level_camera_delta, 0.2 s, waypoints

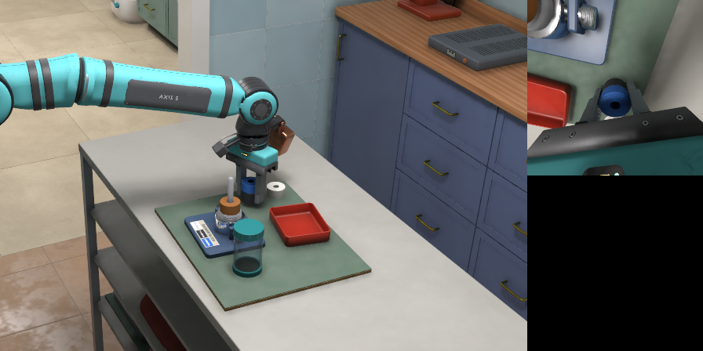R 11 990 1671, 0 100 -1, -76 0 66, 41. Camera 1024, 2 49 87, 100 -4 0

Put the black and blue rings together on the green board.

R500510501500500500496
